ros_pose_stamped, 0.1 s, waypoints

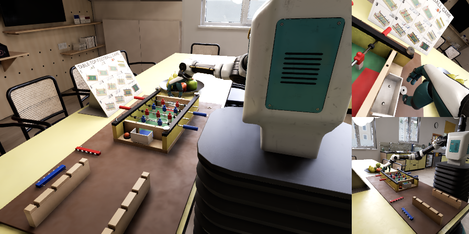R 454 -650 808, 0 1 -100, 97 -26 0, 35, tips 15 22 125, 24 71 125, 6 71 125, -10 40 66, -22 39 60. Base. Camera 78 511 1286, 27 -85 -45, -95 -31 0
pose: {position: {x: 0.4540, y: -0.6495, z: 0.8081}, orientation: {x: -0.793, y: -0.609, z: -0.001, w: 0.003}}
gripper: {position: 0.0346}
thumb: {thumb_x: 0.0149, thumb_y: 0.0218, thumb_z: 0.1246}
index: {index_x: 0.0238, index_y: 0.0714, index_z: 0.1252}
middle: {middle_x: 0.0061, middle_y: 0.0714, middle_z: 0.1252}
ring: {ring_x: -0.0101, ring_y: 0.0402, ring_z: 0.0661}
little: {little_x: -0.0217, little_y: 0.0389, little_z: 0.0596}
base: {forward: 0.0000, left: 0.0000, turn_left: 0.000}

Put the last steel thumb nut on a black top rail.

pose: {position: {x: 0.4543, y: -0.6498, z: 0.8085}, orientation: {x: -0.793, y: -0.609, z: 0.000, w: 0.001}}
thumb: {thumb_x: 0.0149, thumb_y: 0.0208, thumb_z: 0.1247}
index: {index_x: 0.0238, index_y: 0.0723, index_z: 0.1252}
middle: {middle_x: 0.0062, middle_y: 0.0718, middle_z: 0.1252}
ring: {ring_x: -0.0101, ring_y: 0.0403, ring_z: 0.0654}
little: {little_x: -0.0215, little_y: 0.0389, little_z: 0.0596}
base: {forward: -0.0003, left: 0.0008, turn_left: 0.000}
